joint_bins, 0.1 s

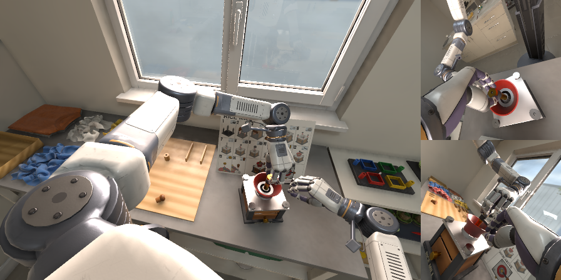R joints 32 7 -28 64 102 -69 -87, 551 66 183, 1 72 -70, 0 70 72, 2, tips 15 38 124, 21 55 126, 4 55 126, -13 56 121, -27 58 109. L joints 84 35 -102 74 128 -75 -98, 533 151 215, 0 0 -100, 60 80 0, 17, tips 16 -32 124, 24 -63 125, 6 -63 125, -10 -43 56, -22 -42 51. Torso joints 888. Base. Camera 111 56 754, 53 49 -69, 68 -74 0

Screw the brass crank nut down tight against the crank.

128 128 128 128 128 128 128 6 128 128 128 128 128 128 128 128 128 128 128 128 128 128 128 130 115 123 117 122 108 96 5 128 128 128 128 128 128 128 128 128 128 128 128 128 128 128 127 128 128 128
